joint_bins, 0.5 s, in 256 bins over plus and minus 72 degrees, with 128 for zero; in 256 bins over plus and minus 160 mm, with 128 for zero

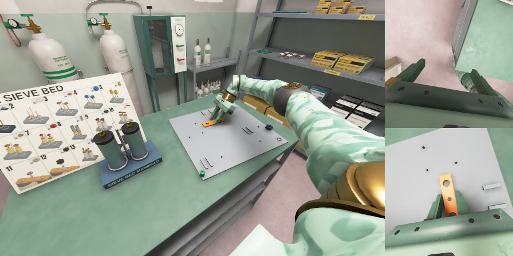R joints 94 53 -104 39 -74 98 -132, 575 -462 26, 9 53 -84, 99 -16 0, 29. L joints 157 74 -128 110 154 -127 78, 409 407 232, 0 0 -100, 0 -100 0, 110. Torso joints 275. Base. Head -34 40. Camera 162 -48 459, 63 -43 -65, -56 -83 0

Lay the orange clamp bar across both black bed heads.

142 138 130 162 121 122 155 44 128 128 128 128 128 128 128 255 128 128 128 128 128 128
